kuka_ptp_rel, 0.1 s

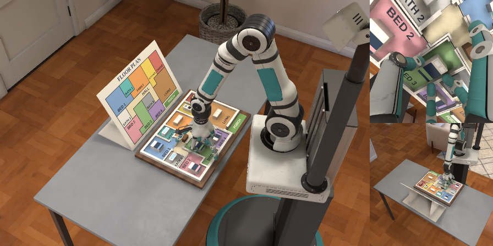R joints 14 18 142 4 21 93, 367 -72 56, -1 3 -100, -37 -93 -2, 46, tips 0 -33 147, 94 -30 143, 18 24 146, -18 24 146, -93 -30 143. Torso joints 684. Base. Camera 238 1097 1505, 11 -66 -75, -99 -17 0

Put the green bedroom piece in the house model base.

PTP_REL {A1 0.06, A2 -1.74, A3 0.13, A4 -0.27, A5 1.60, A6 0.24}
GRIP(50.5)
SET_thumb({thumb_x 0.0, thumb_y 1.2, thumb_z -0.1})
SET_index({index_x 3.1, index_y -1.0, index_z -1.9})
SET_middle({middle_x -1.0, middle_y 0.0, middle_z 0.7})
SET_little({little_x -1.2, little_y -0.6, little_z -1.4})
